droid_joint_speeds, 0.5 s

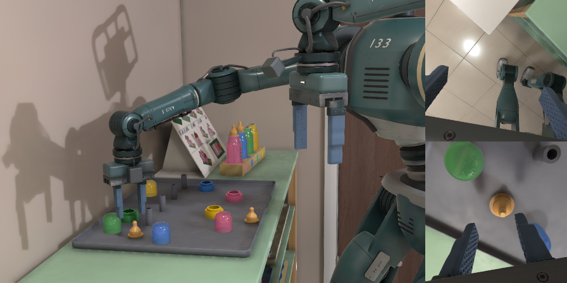R joints 80 20 -96 46 -90 77 -80, 617 -202 73, 0 0 -100, -96 -28 0, 45. L joints -30 123 39 121 116 -79 48, 368 275 293, 0 0 -100, 0 -100 0, 110. Torso joints 387. Base. Camera 748 1046 468, -26 -95 -19, -96 27 -3

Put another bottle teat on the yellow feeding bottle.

[0.00, -0.02, 0.00, -0.03, 0.00, 0.00, -0.01, 0.59, -0.01, 0.00, 0.00, -0.01, 0.00, 0.00, -0.01, 0.00, 0.000, -0.003, -0.001, -0.006]
